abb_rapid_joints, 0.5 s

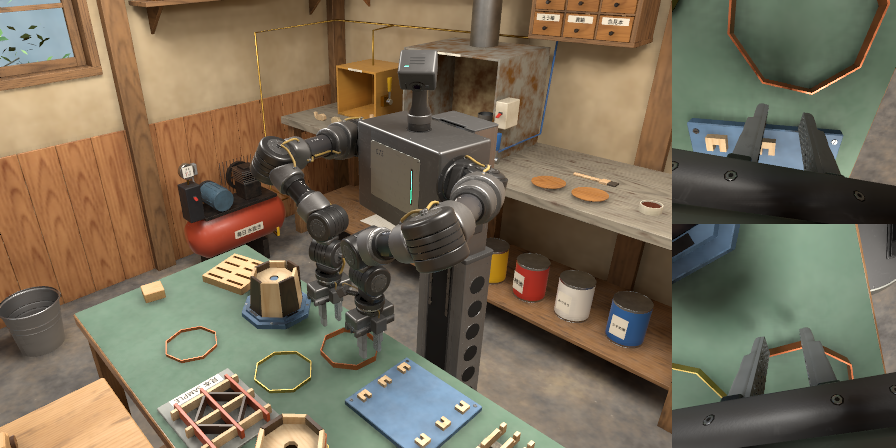R joints 99 -15 -116 98 -61 5 114, 391 67 43, -1 -1 -100, -100 3 1, 33. L joints 103 35 -124 132 -63 -8 93, 390 249 63, 0 0 -100, -100 -3 0, 32. Torso joints 735. Base. Camera 973 1084 920, -46 -77 -45, -85 53 -3
T_ROB_R: MoveAbsJ [98.6,-15.0,-116.3,98.3,-60.9,4.6,114.2], vmax, fine, tool0;
T_ROB_R: g_MoveTo 32.7;
T_ROB_L: MoveAbsJ [103.2,34.9,-123.9,131.5,-63.0,-8.4,93.2], vmax, fine, tool0;
T_ROB_L: g_MoveTo 32.5;
Set_torso [734.9];
Set_base [0.0,0.0,0.0];

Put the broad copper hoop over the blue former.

T_ROB_R: MoveAbsJ [98.6,-15.8,-117.3,96.3,-60.0,5.4,109.6], vmax, fine, tool0;
T_ROB_L: MoveAbsJ [99.7,34.2,-125.0,129.4,-62.0,-11.7,91.7], vmax, fine, tool0;
